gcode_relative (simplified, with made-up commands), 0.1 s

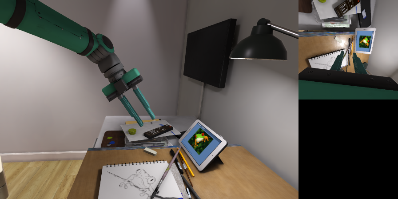R 549 614 156, 45 37 -81, 58 58 58, 37. Camera 907 259 366, -67 69 -27, 70 71 5

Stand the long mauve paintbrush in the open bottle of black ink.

G91 G1 X15.2 Y2.6 Z-8.0 A1.1 B3.7 C-1.7 S30.1
